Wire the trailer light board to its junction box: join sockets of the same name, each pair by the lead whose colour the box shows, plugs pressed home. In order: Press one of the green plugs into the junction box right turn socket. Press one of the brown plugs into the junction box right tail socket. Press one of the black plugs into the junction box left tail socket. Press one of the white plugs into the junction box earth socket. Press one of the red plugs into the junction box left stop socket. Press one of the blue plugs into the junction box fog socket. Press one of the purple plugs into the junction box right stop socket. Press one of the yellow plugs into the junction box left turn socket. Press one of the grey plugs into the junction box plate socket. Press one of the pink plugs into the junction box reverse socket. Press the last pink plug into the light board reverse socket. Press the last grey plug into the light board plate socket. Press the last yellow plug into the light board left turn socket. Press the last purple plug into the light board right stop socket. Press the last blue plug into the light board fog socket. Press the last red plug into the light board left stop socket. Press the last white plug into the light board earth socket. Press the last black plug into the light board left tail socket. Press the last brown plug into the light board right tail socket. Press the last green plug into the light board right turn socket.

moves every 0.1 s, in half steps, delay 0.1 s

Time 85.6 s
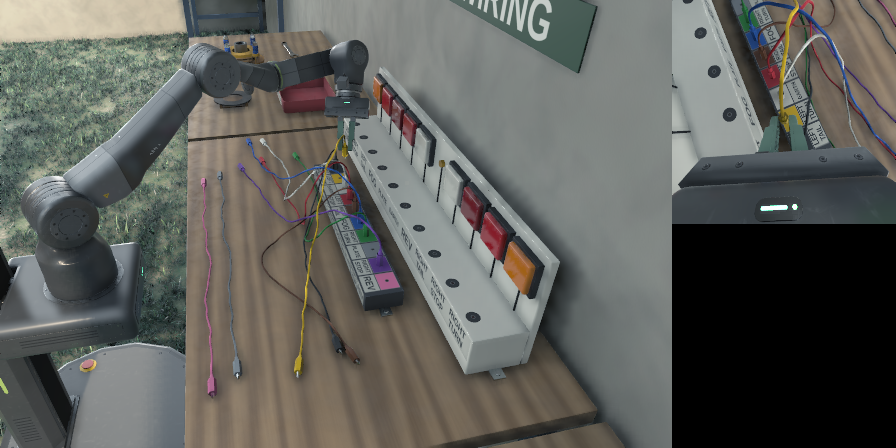C535 R504655550494584447401500512013e429596534

R485532494
R492512498500500500500
R496504498
hold
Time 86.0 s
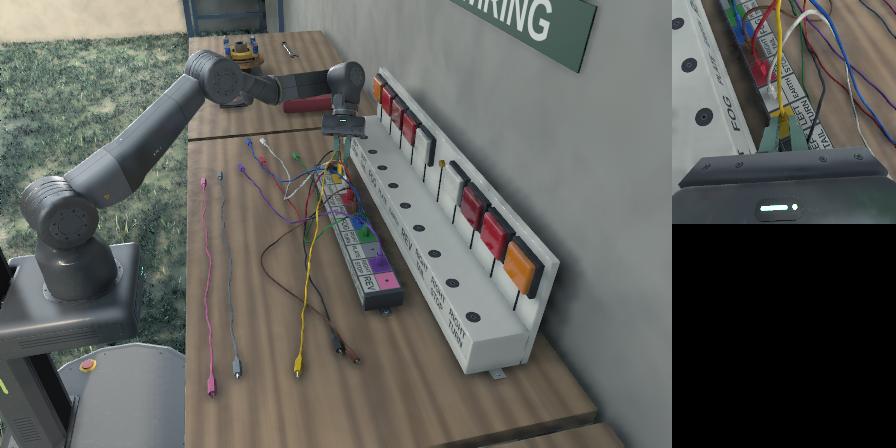C535 R501664550492581442401500514013e429598535

hold
hold
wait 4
R499504497
R499508497
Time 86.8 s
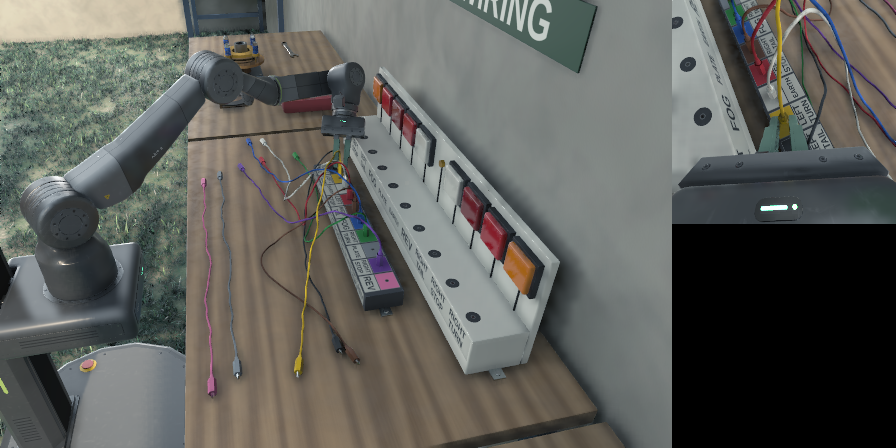C535 R501665550492581442401500514013e429598535

R499510497
R498512499
R498514499
R498516499
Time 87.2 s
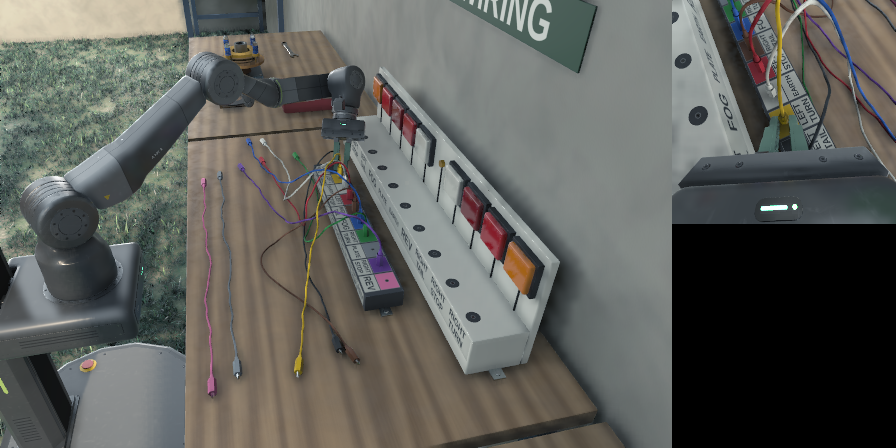C535 R501667550492581442401500514013e429599536

R499520497
R499524497
R499526497
R499524497
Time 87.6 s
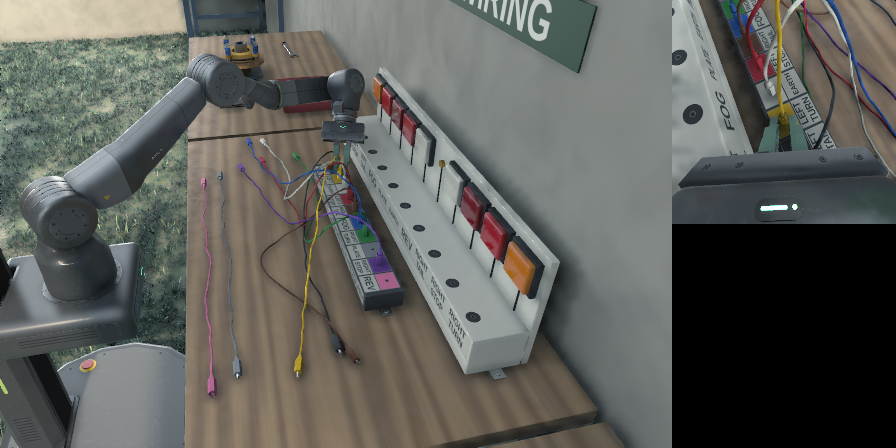C535 R501668550492581442401500514013e430601536

R499520497
R499512497
R499504497
R499498497
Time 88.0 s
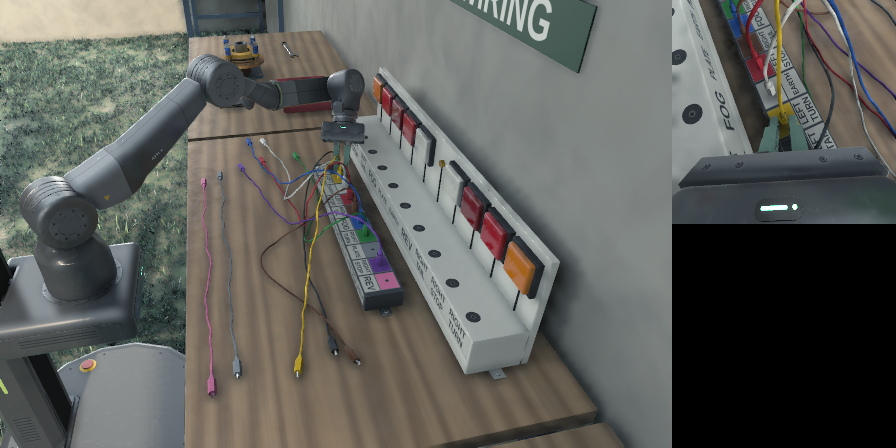C535 R501669550492581442401500514013e430601536

hold
hold
R499496497501498498511
hold
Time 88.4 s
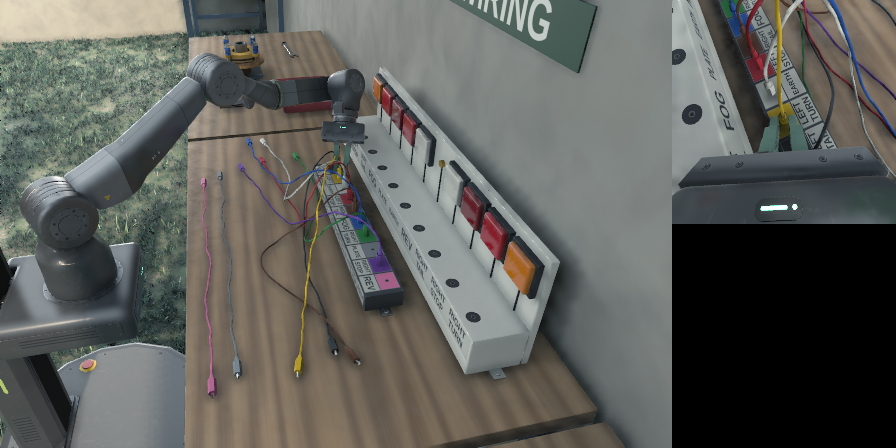C535 R501669550492581442401500514013e430600536

R499496497500500500500
hold
hold
hold
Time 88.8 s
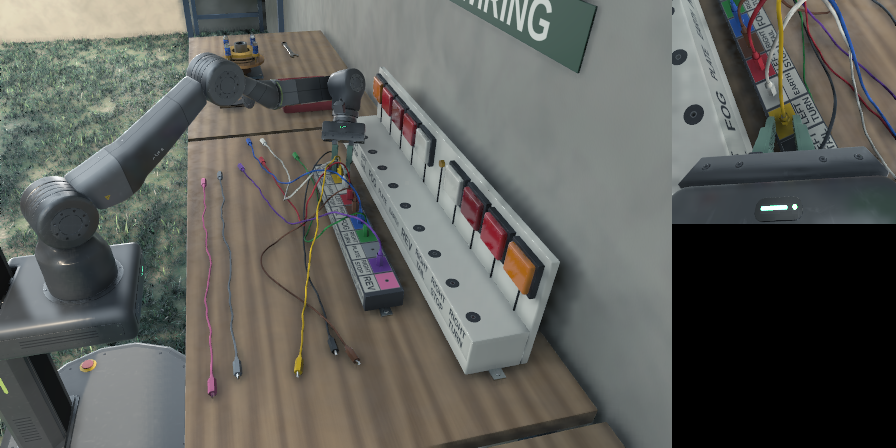C535 R501668549492581442401500514024e430600536

R498490504503496499500
R498474512504492500500
R496450516507482499500
R491432513513470498500
R480426494519460499500
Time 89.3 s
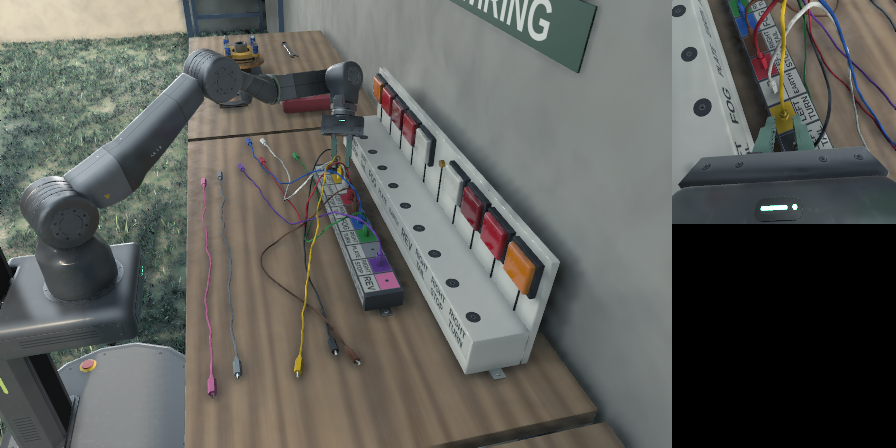C535 R501663552496583444400500506024e427596535

R469436465521454502500
R461452441522452505500
R460466429521452507500
R465480425520452508500
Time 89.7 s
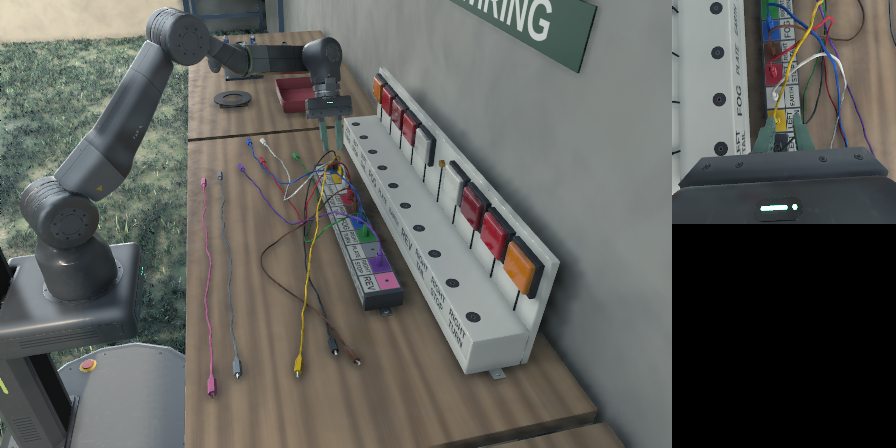C535 R495650546512591459404500473024e414570523

R468492420521450511500
R471498414520450513500
R471500413518452514500
R473502414517452516500
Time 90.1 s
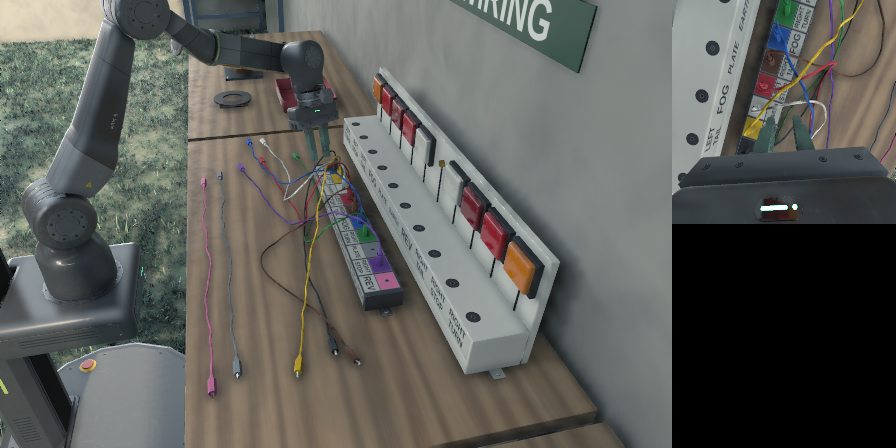C535 R488647529516597479421500439024e402554504

R473502414514450516500
R471502413513450518500
R471502413509450521500
R473502414508450523500
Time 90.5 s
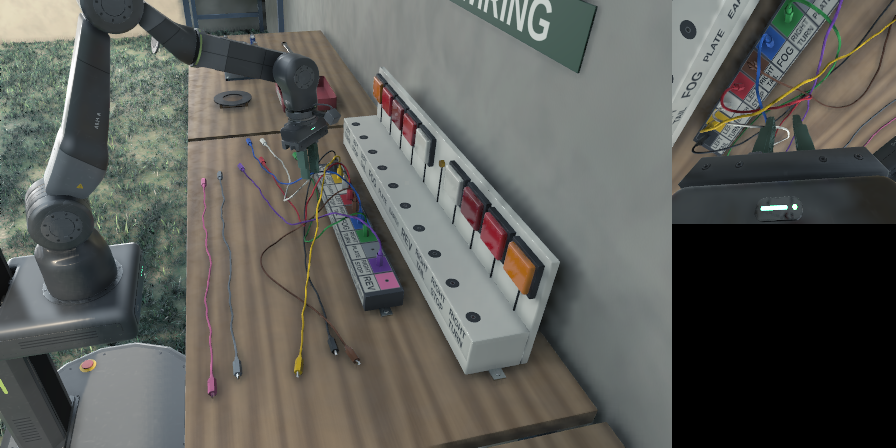C535 R482648510508600496448501414024e398548491

R473502414507450522500
R474502412505450521500
R474502412502450522500
R475502414501450523500
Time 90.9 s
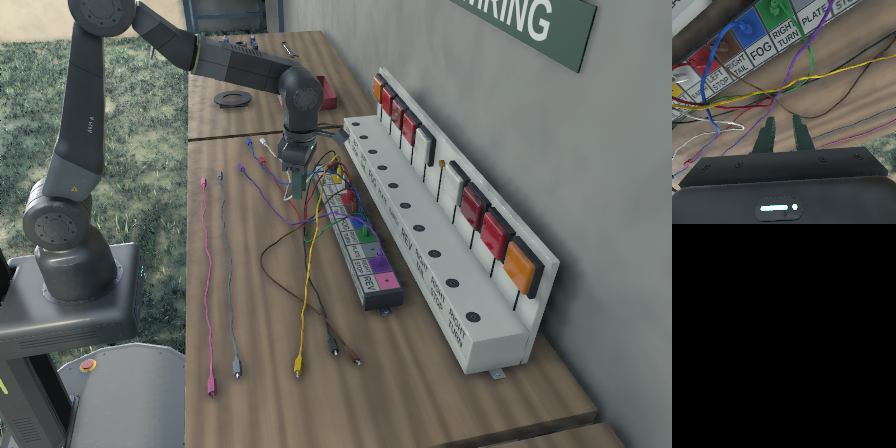C535 R477649490493600502484501401024e399547483

R475502414499450524500
R476502413495450522500
R476502413493450521500
R476502413491450522500
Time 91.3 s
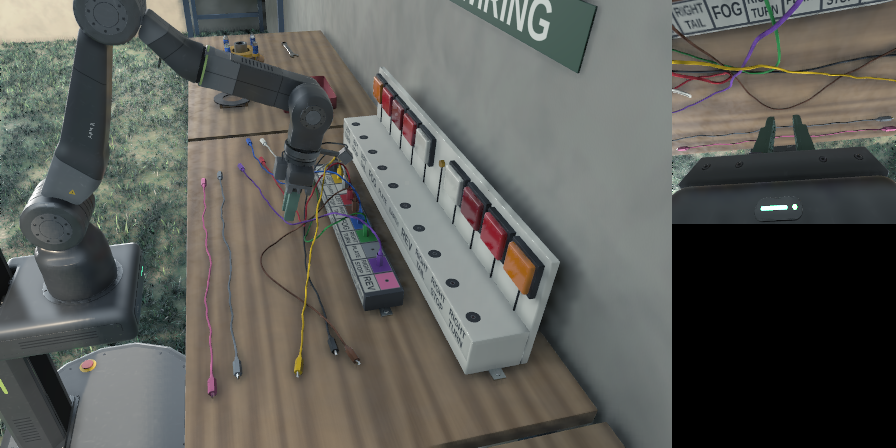C535 R472650471476597495521501402024e404549478

R478502414489450521500
R477502415488450519500
R477502415486450518500
R479504416484448517500
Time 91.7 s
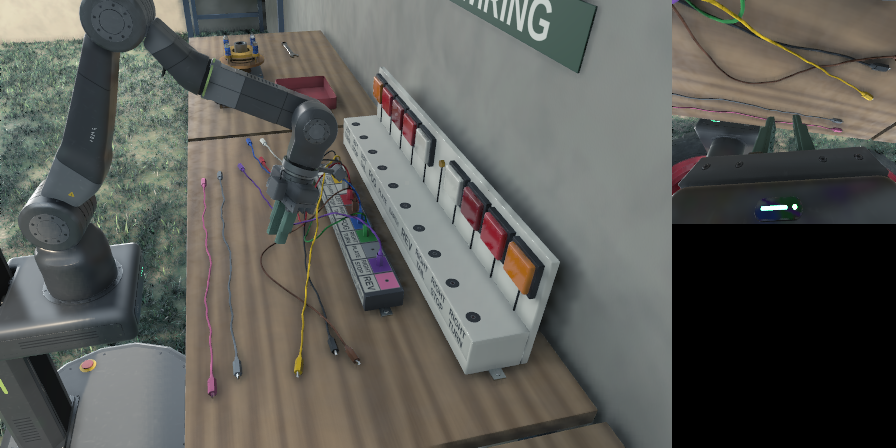C535 R467650452466591478556501417024e408550475

R480506417483448516500
R479510419480450512500
R478518421478450511500
R479526424477450508500
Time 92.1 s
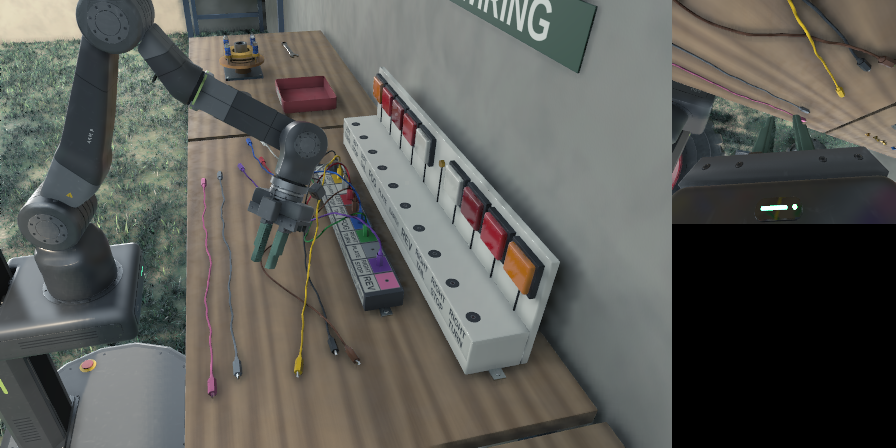C535 R462652434468583454583501444024e407550472

R481534429478450507500
R480538431477448506500
R480542431476448503500
R481542433478450500500
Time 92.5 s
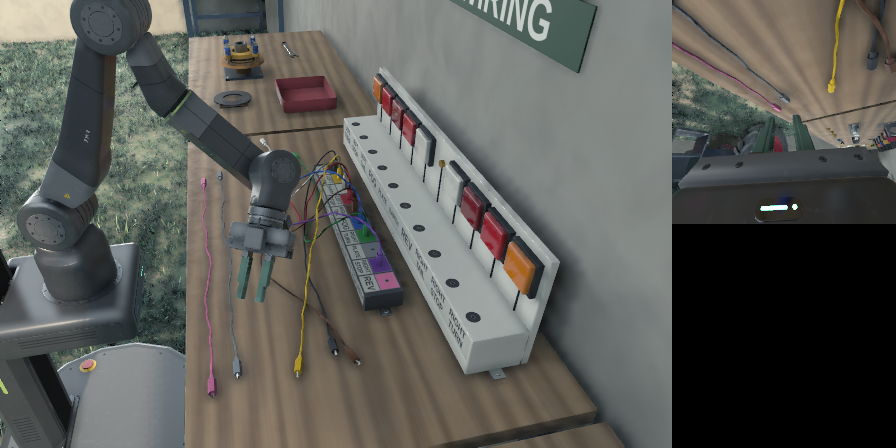C535 R458659417484572432598501479024e407550469

R483540439480454499500
R483536450483460498500
R485528467488470498500
R491516482495480497500
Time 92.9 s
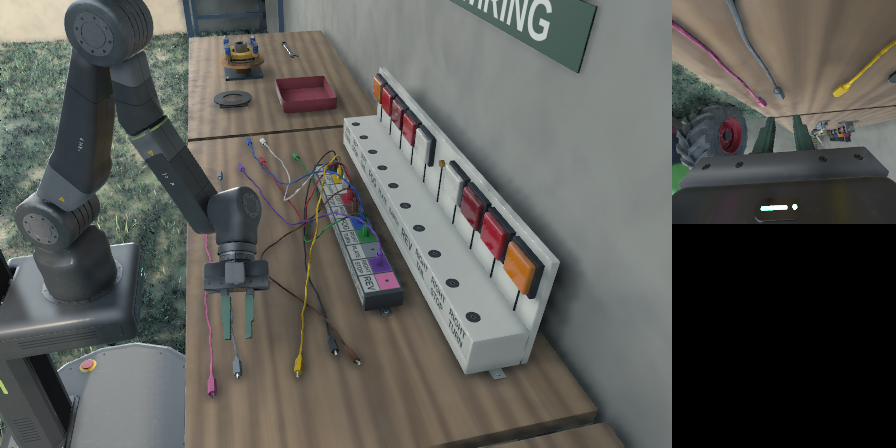C535 R454668403509560420599501512024e409552459

R496508491496490498500
hold
hold
hold
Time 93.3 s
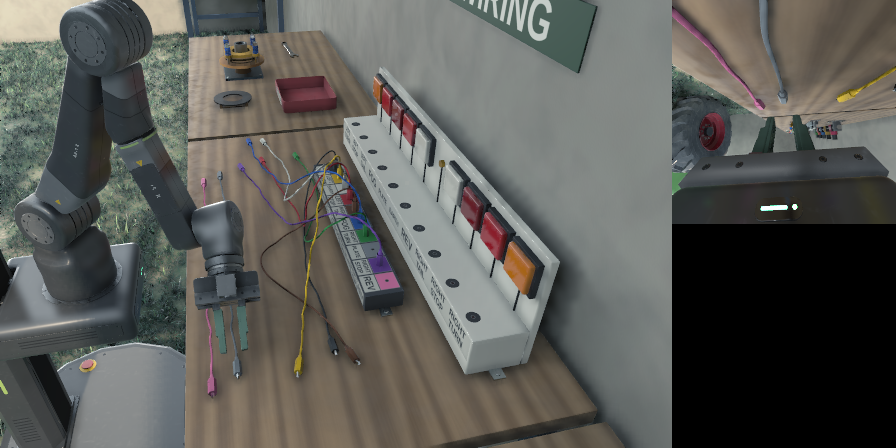C535 R453670400517557420598501521024e410553454

hold
hold
R498498504
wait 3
R499508497
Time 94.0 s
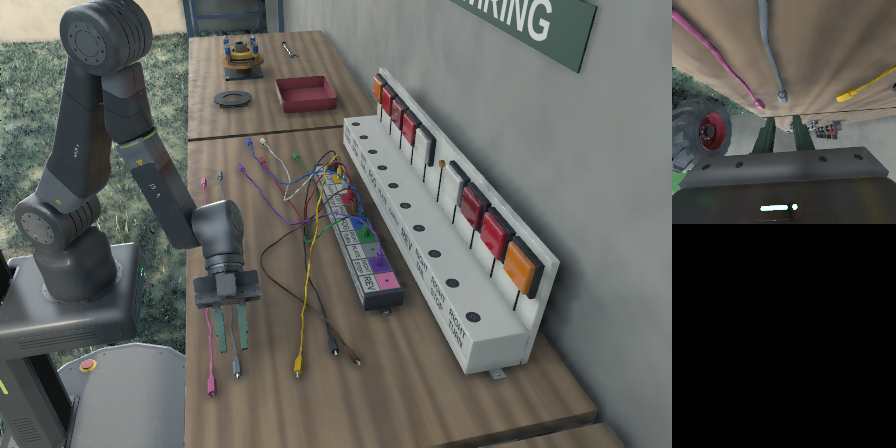C535 R453670401517557420598500521024e410553454

R501520494
R502528492
R501532494
R499528497
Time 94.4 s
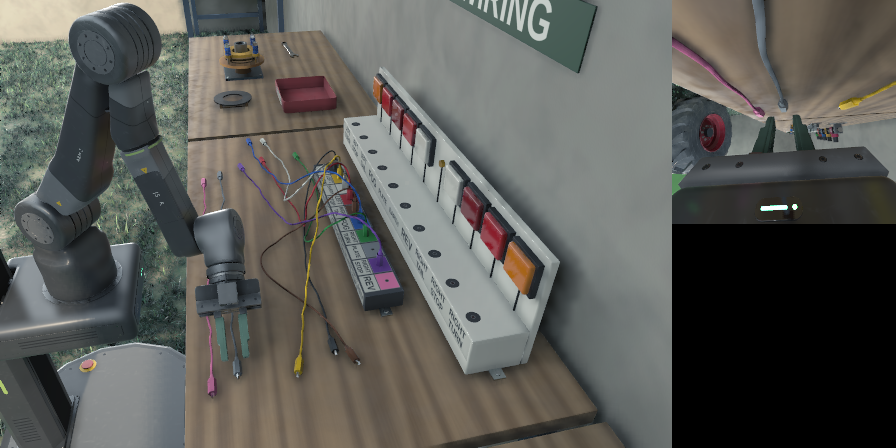C535 R454675399517557420598500521024e413555452

R497522501501500498476
R499510502
R499502502500500500500
hold
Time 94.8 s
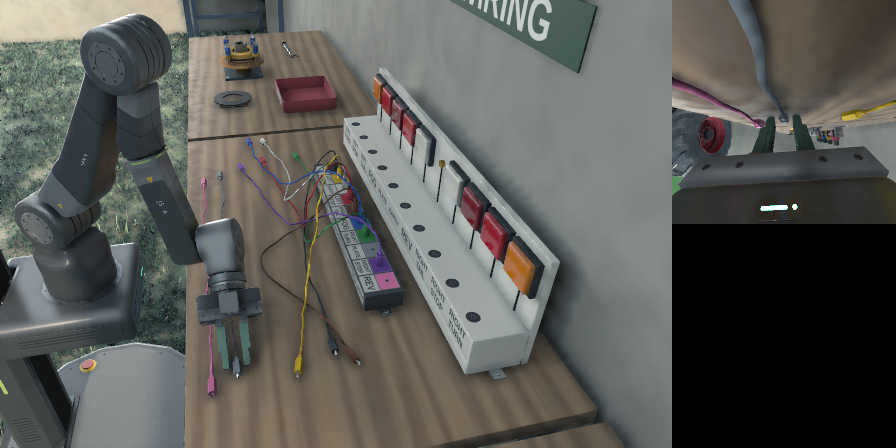C535 R454679399517557420598500521024e417559449

hold
hold
hold
hold
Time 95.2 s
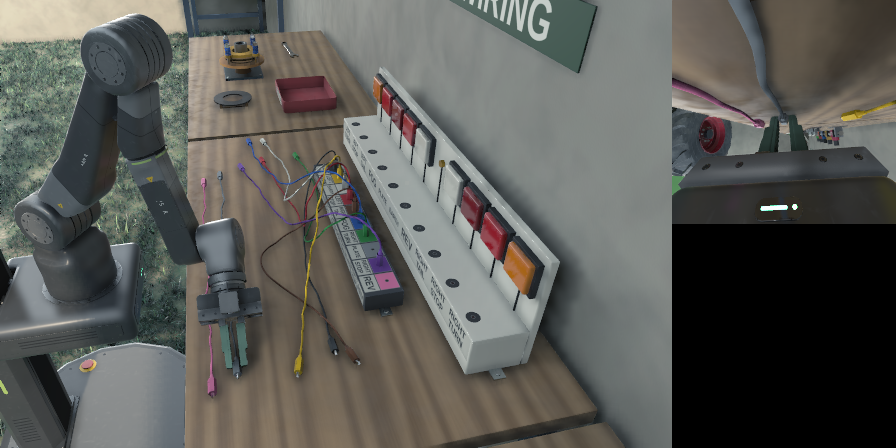C535 R454679399517557420598500521013e417559449

R498496499
R500480500502500501500
R502462505508498502500
R516444526518496505500
R534432547529492506500
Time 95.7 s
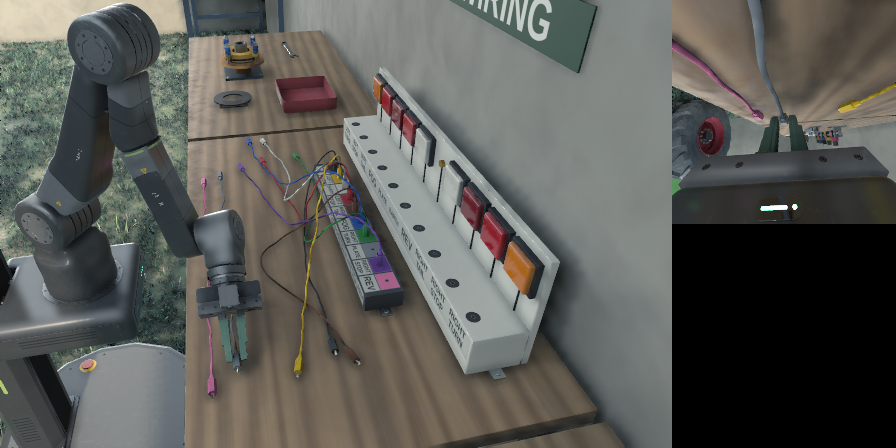C535 R454674400517561423598501522013e413555451

R543432564536490510500
R545436569537490511500
R549444578537490511500
R552452586539488512500
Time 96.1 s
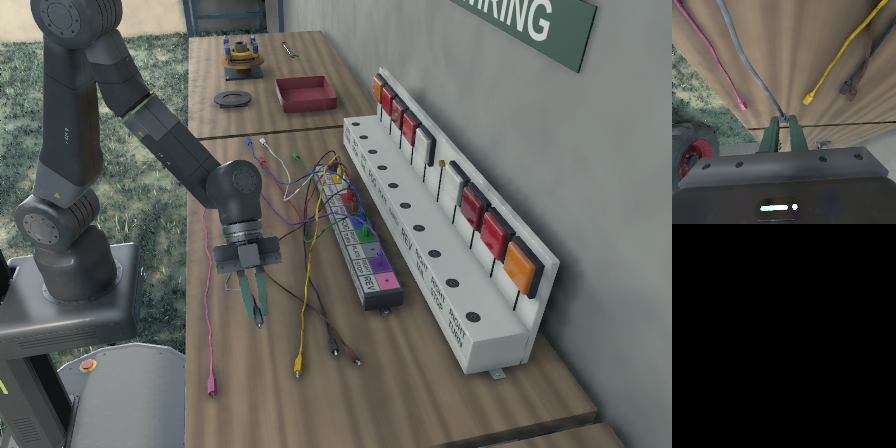C535 R463661412518578440596500528013e397546464

R552460595542488515500
R552464602543488518500
R555468606543488518500
R556470604543488518500
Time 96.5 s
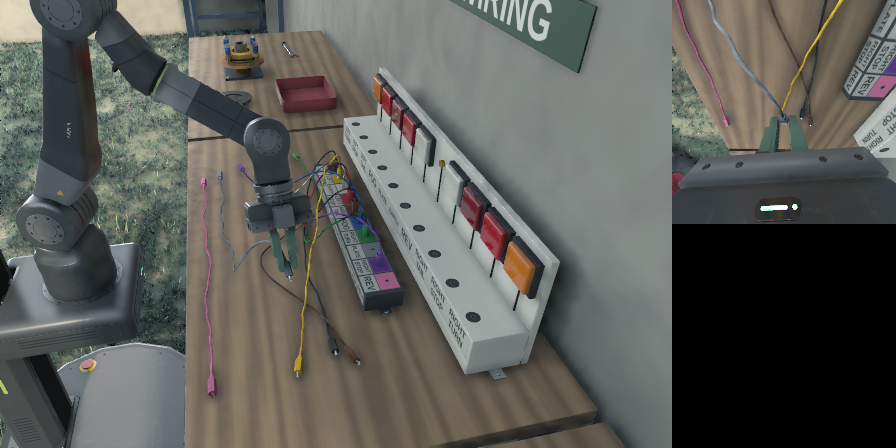C535 R477650435512595471593500538013e394544469

R559470599542488520500
R566474594543488521500
R577480581542488522500
R590486565541488521500
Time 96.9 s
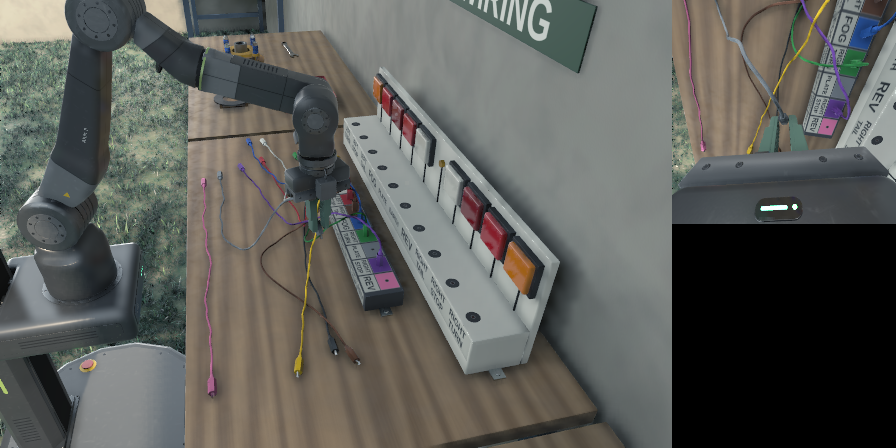C535 R489644454501600498589500546013e405549471

R597494551538490522500
R600498546535490523500
R590518539535490523500
R570546530535490523500
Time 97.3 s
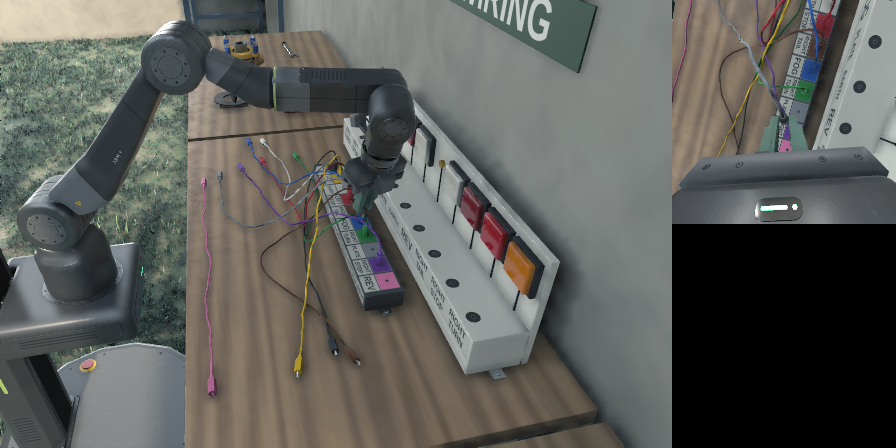C535 R510641468483595526584500554013e430566470

R539576516532492521500
R510596503525494518500
R488586496514496512500
R482558495
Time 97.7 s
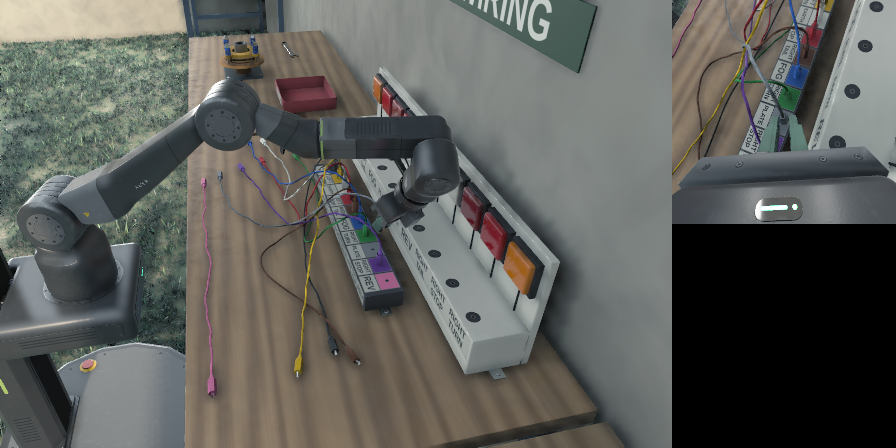C535 R520658472466582546580499560013e449590466

R486530497
R490512497
hold
R497500501
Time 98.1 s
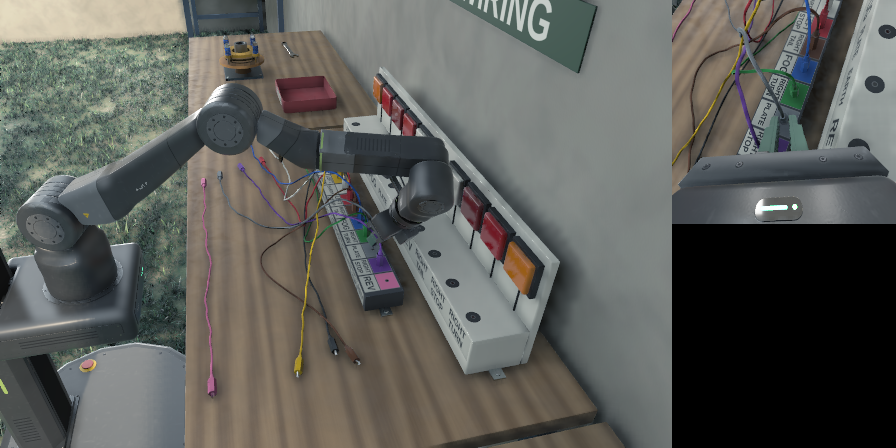C535 R518664472465581546580500561013e450592465

hold
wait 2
R498504499502500501500
R498510499
R497514501
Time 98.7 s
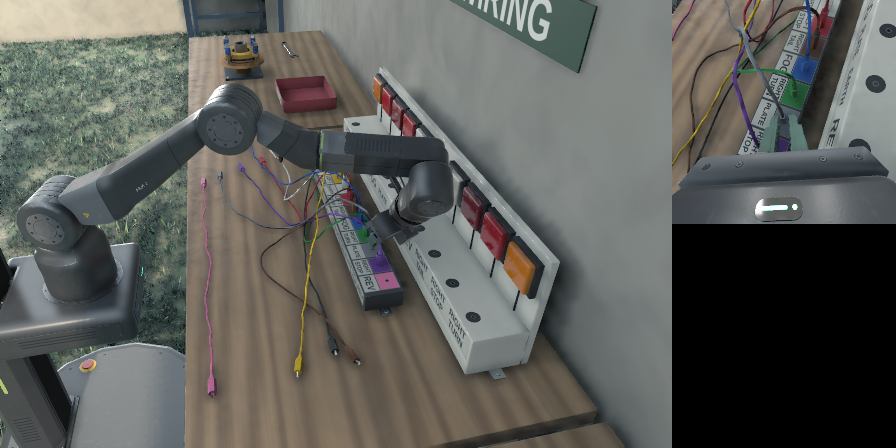C535 R518665472465581546580500561013e450592464

R496516503
R497520501
R498524499
R498526499
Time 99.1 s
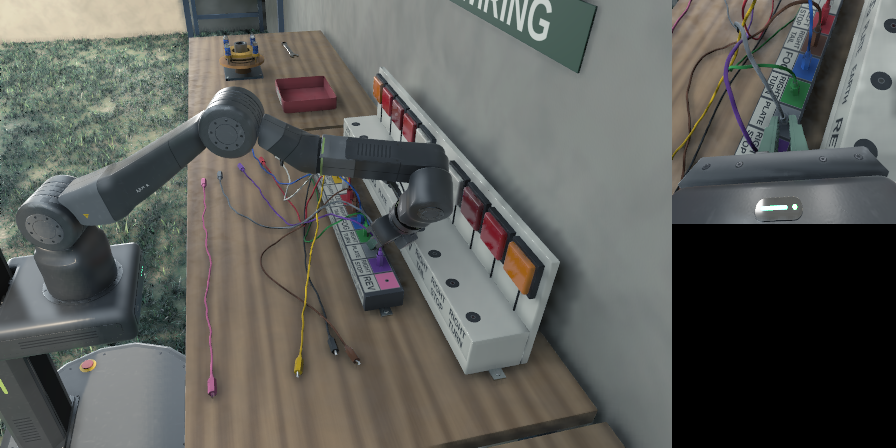C535 R518667472464581547579500561013e451593464

R498526499
R498518499
R497510501
R497502501
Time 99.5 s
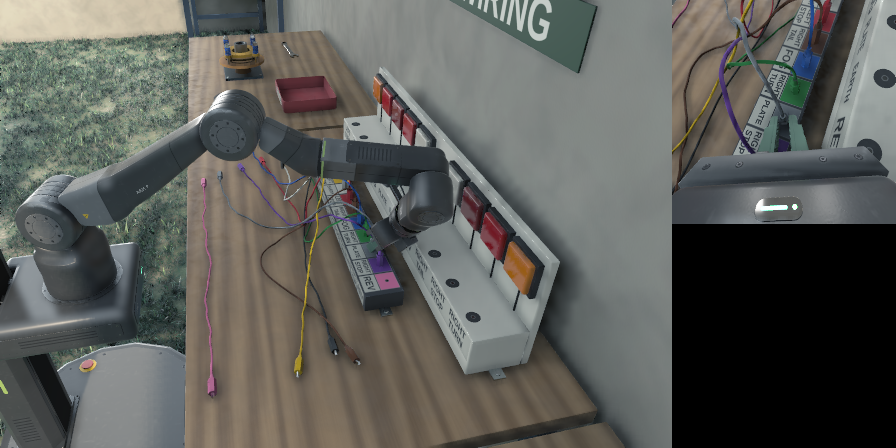C535 R518669472464580548579500561013e452595464

R497496501
R498494499
hold
hold
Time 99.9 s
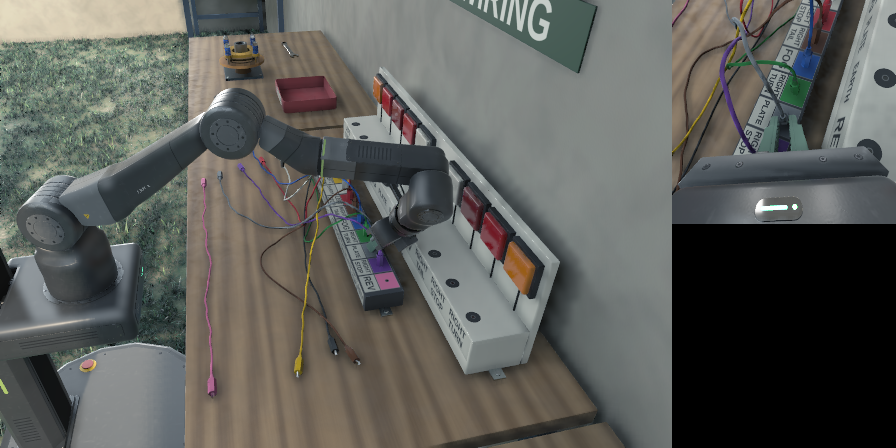C535 R518669472464581547579500561013e451594464

R497498501
hold
hold
hold
hold
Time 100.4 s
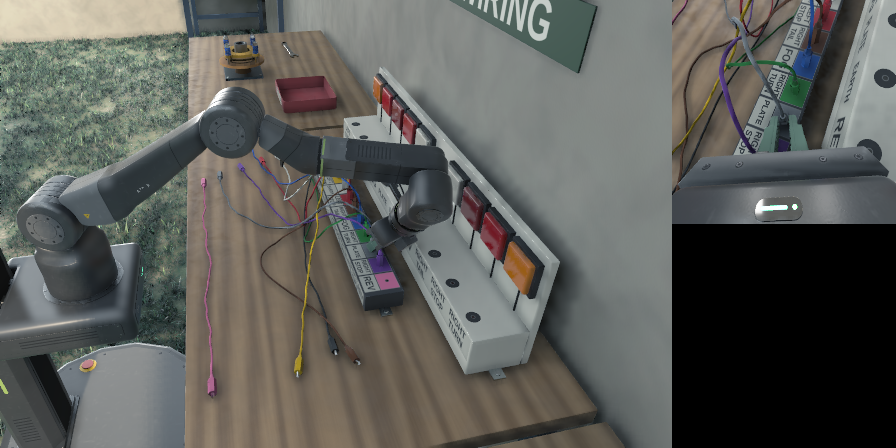C535 R518669472465581547580500561013e451593464

hold
hold
hold
R497498501500500500511
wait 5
R498494499
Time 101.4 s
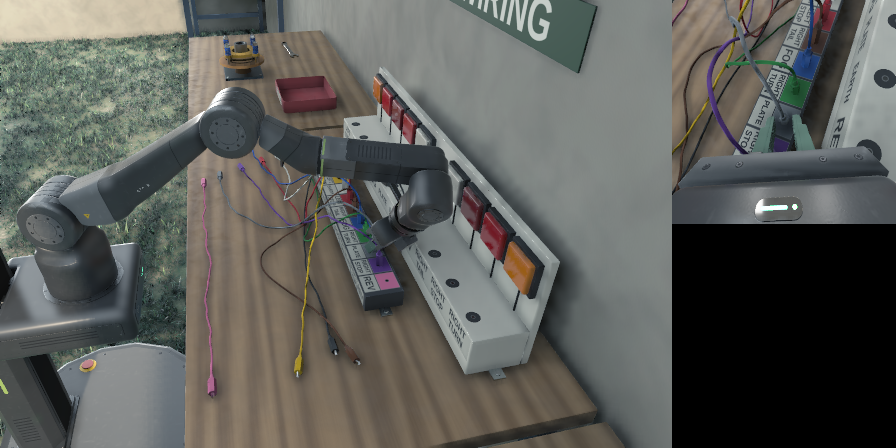C535 R518669472464581547579500561024e451593464

R505478491496502498500
R508456481492504494500
R504432471486504488500
R491422461481506485500
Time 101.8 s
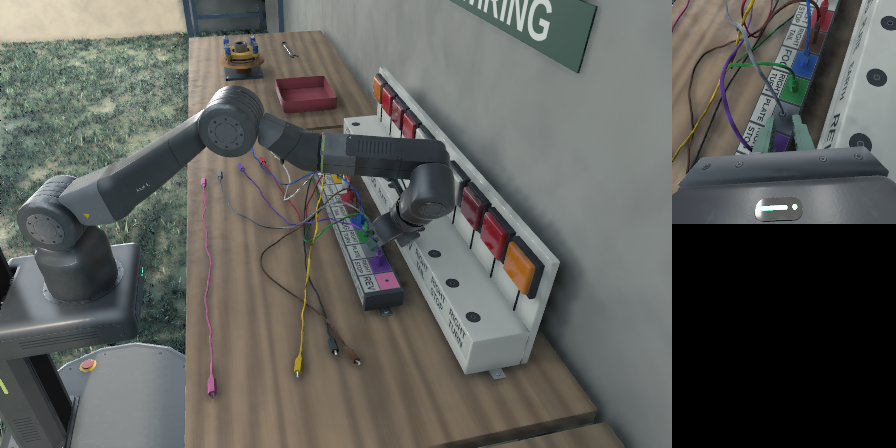C535 R519664470467583545580500560024e450592464

R461426450472510481500
R433440438466512478500
R417462427463512476500
R413488416460512477500
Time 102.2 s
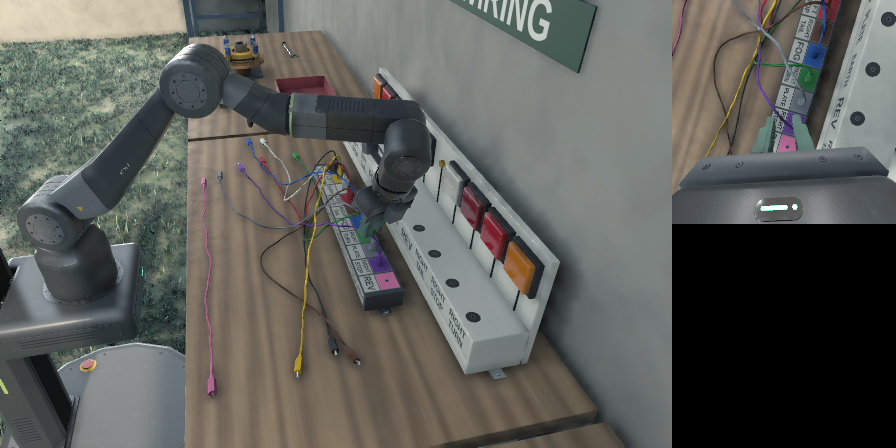C535 R514650461479592532583500555024e435571464

R413502411458512478500
R412506410457512479500
R412508410458512480500
R412508410458512480500
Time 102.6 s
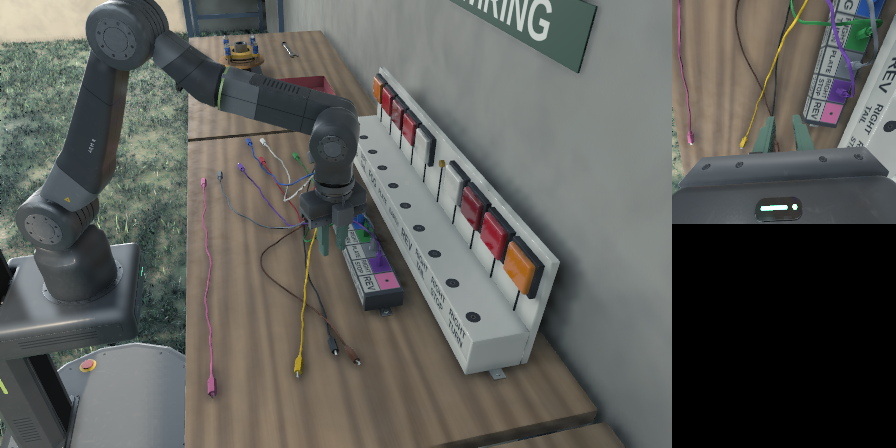C535 R495648442498600504588500547024e411553465

R410508410457512482500
R410510410455514483500
R410514410455514483500
R414520414457512484500
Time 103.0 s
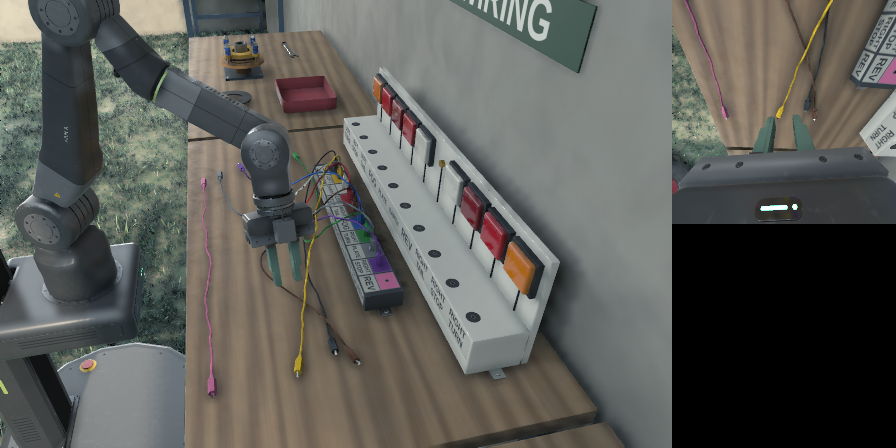C535 R473650419512594468593500537024e394544465

R427530428460512486500
R440536441465510489500
R446542449468510492500
R450548453468508492500
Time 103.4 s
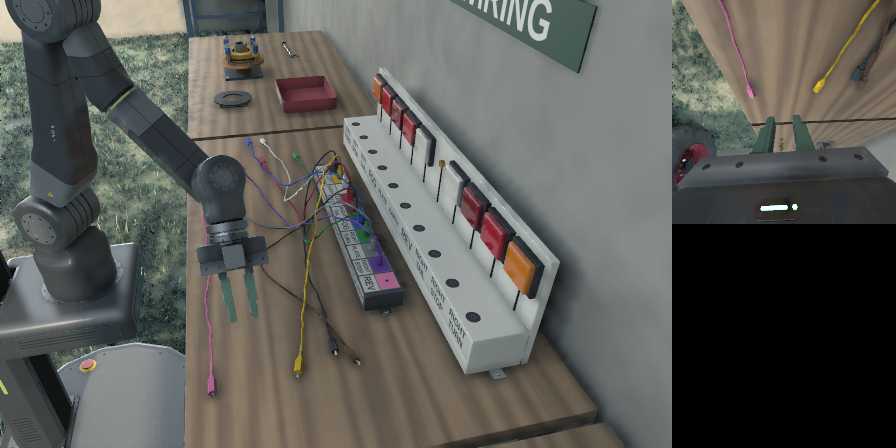C535 R457656403518579442596500529024e390543461

R453554457468508492500
R460548465472506492500
R471534473479504493500
R482520482487504495500
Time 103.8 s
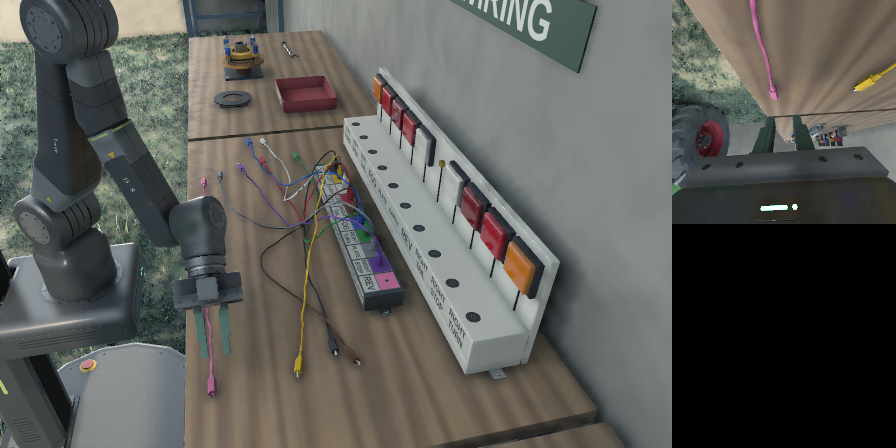C535 R447666394517565426597501523024e399548450

R492510494
R496502498498500499500
hold
hold
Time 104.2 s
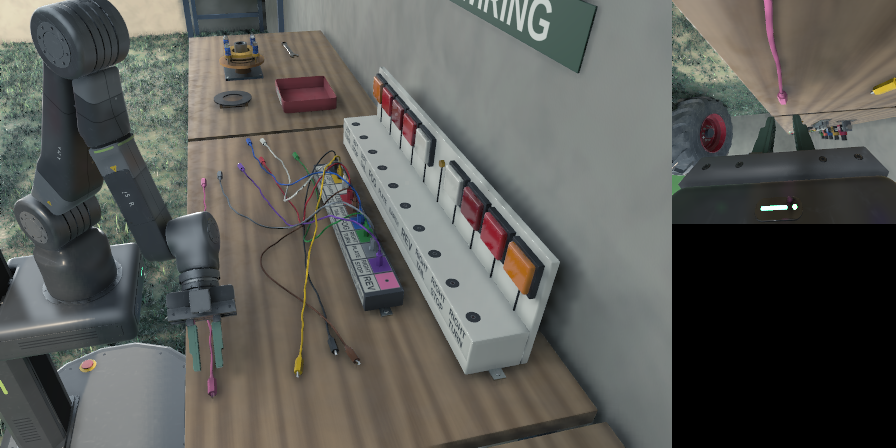C535 R444670391517558420598500521024e403551446

hold
R501508498
R501520494498500499500
R502528492
R501530494
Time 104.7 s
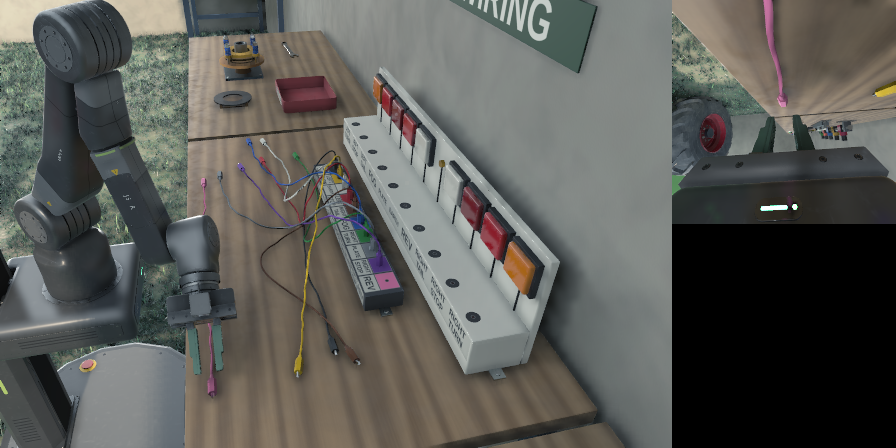C535 R444672391517558420598500521024e405553444

R499528497
R498522499500500500476
hold
R499502502
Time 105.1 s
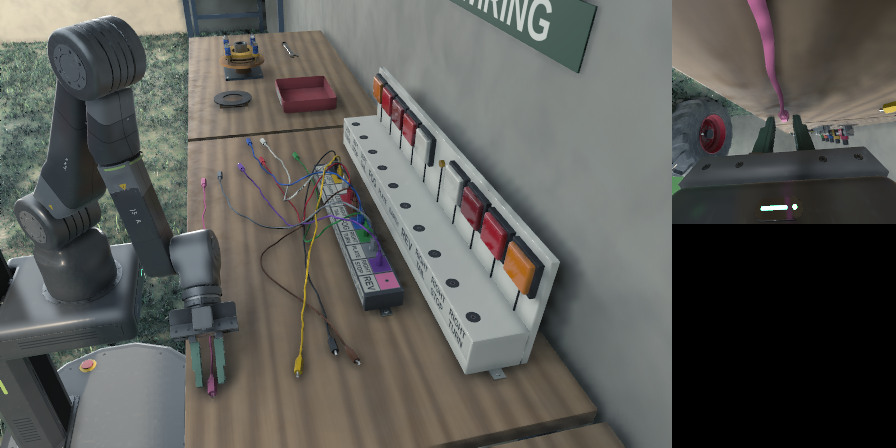C535 R445679389518557420598500521024e411557439

hold
hold
hold
R499496502
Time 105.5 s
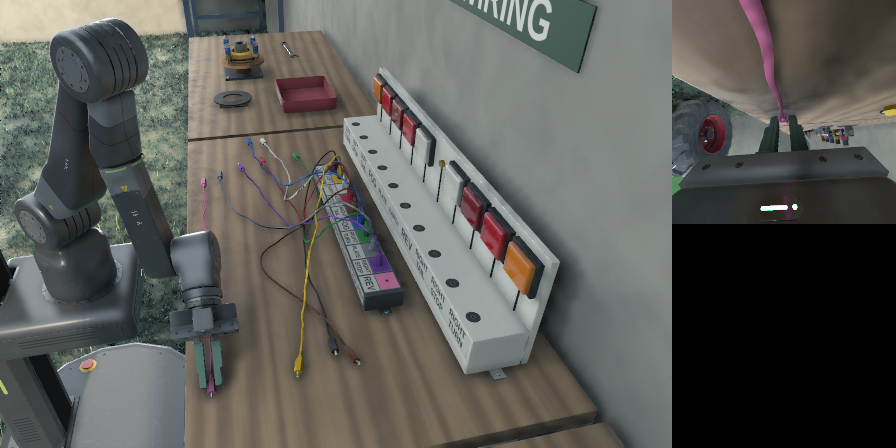C535 R445679389517557420598500521013e411558439

R499480502503500499500
R502462505506500501500
R518448518516500504500
R538438531524500506500
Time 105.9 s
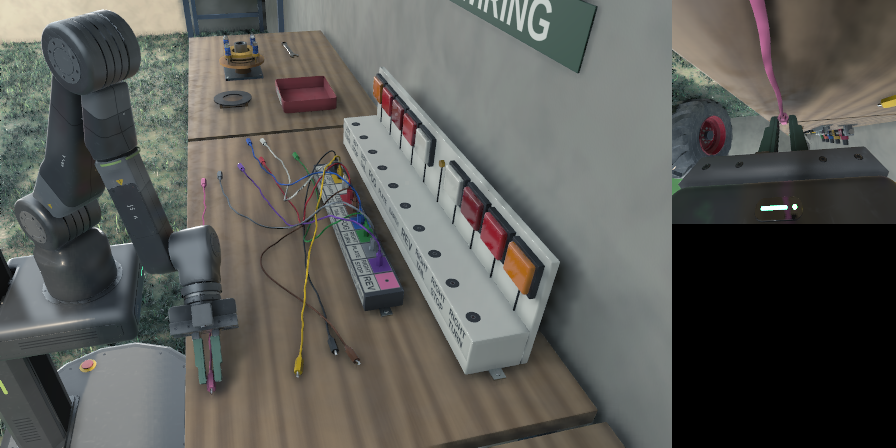C535 R445676389517559421598500521013e407554442

R547438540529498506500
R547446543530498507500
R547452543529498506500
R552456552532498508500
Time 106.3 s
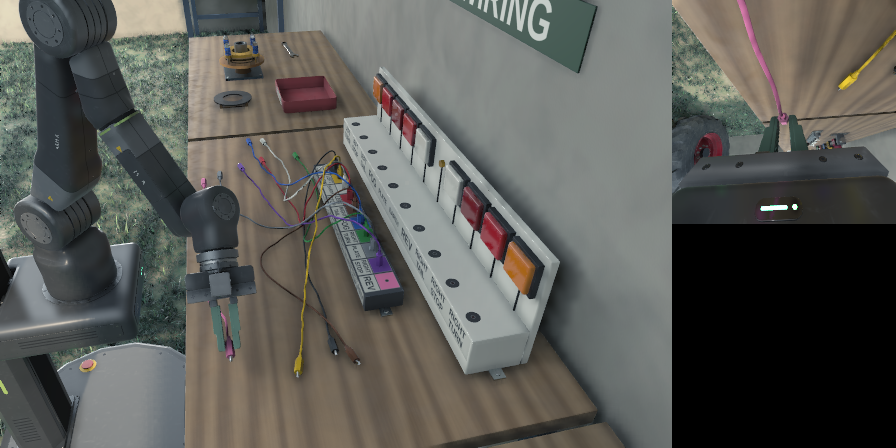C535 R454662397515575435597500522013e396546456

R559456560536500510500
R566460571539498512500
R573464581542498511500
R577466586544498512500
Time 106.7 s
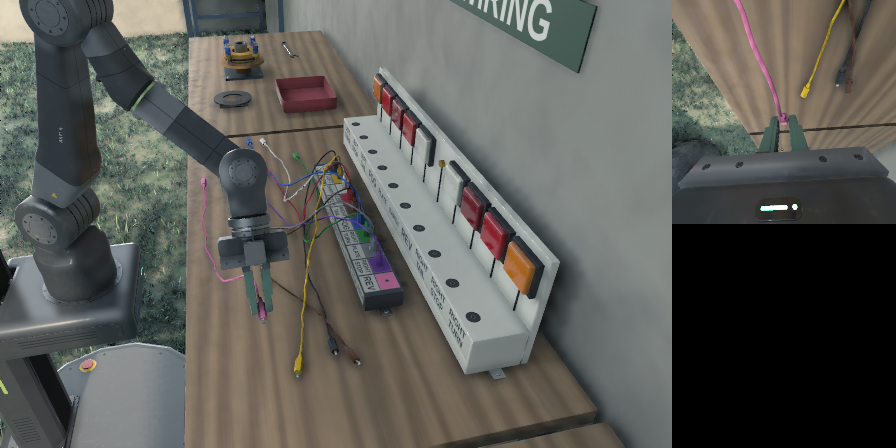C535 R468653410511590457597500524013e394545463

R577466586544498512500
R581468581545498513500
R589472572546498511500
R595480559544498512500
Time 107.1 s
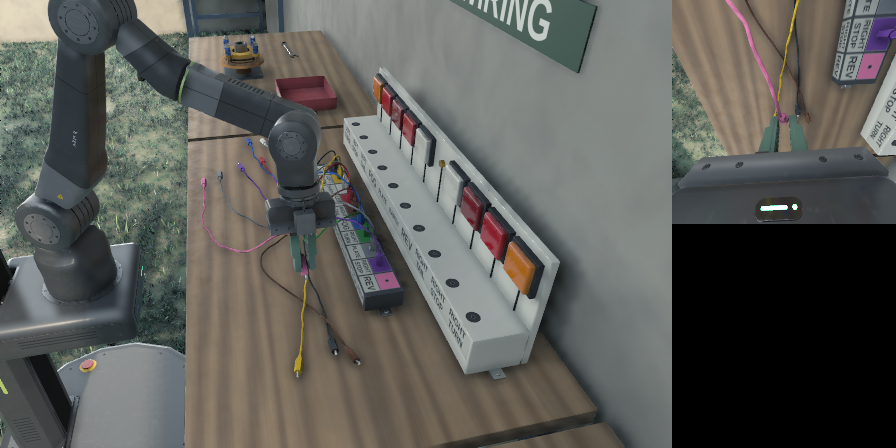C535 R486645429503599488597500526013e404549463

R601488549544498512500
R603496541542500511500
R604498534539500512500
R594512532539500512500
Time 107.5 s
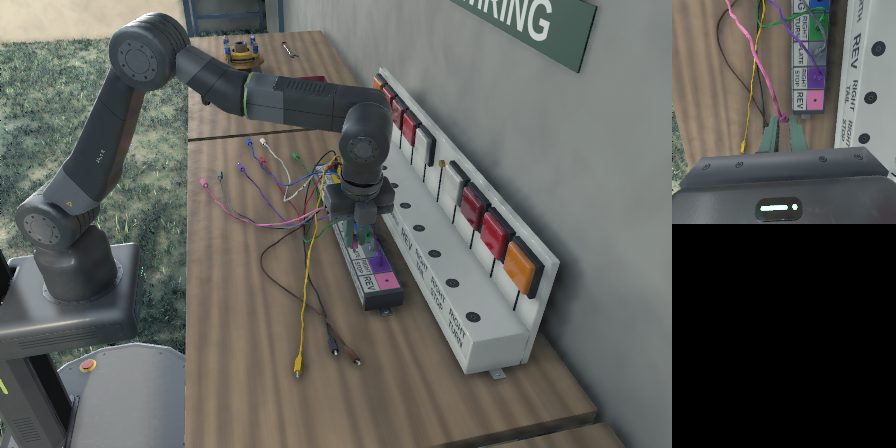C535 R508642441494598520596500528013e426563459

R577542525541500512500
R549570514539500512500
R516592504531500510500
R492590498520502506500
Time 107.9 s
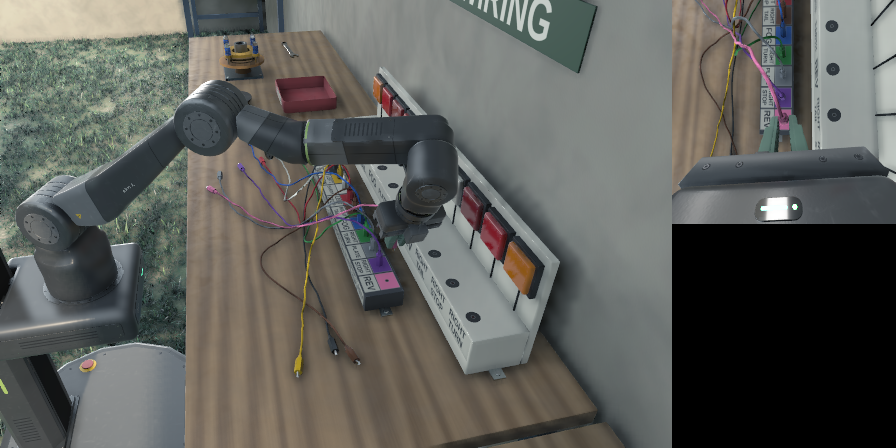C535 R526649447485587547595500530013e447589452

R482564495510502503500
R483534498
R489514499
hold
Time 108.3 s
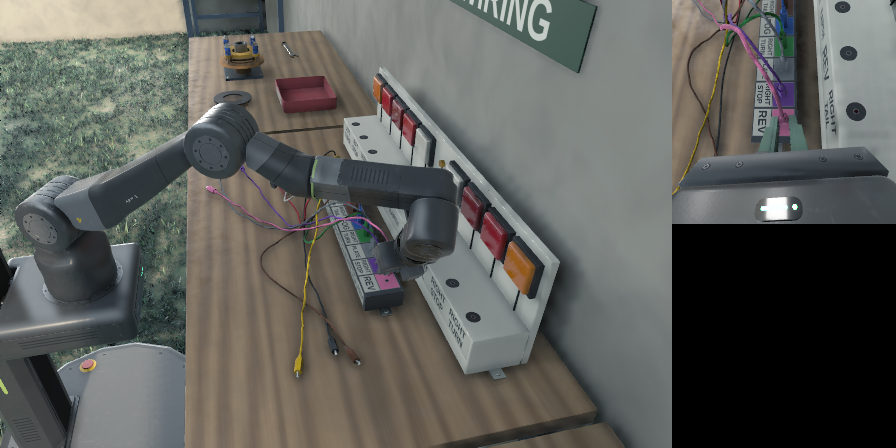C535 R524663446483581556596500529013e449594448

R498500499
R498500499
hold
hold
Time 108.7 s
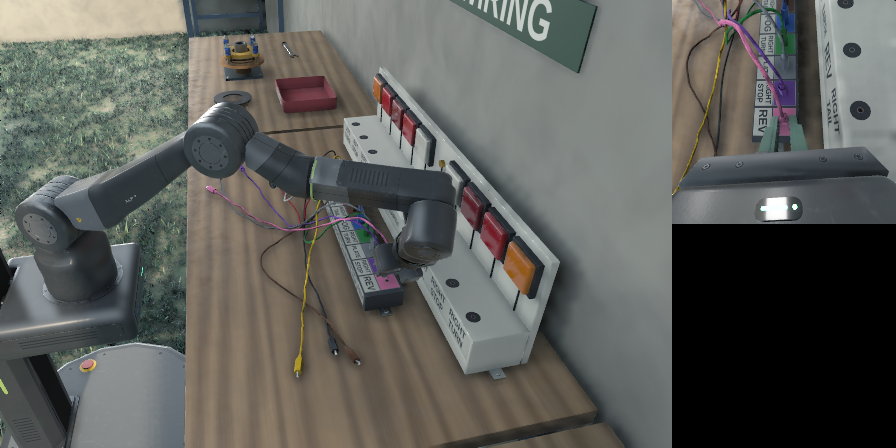C535 R523665446483581556596500529013e449594448

R497502501
R496508503
R496510503
R497512501
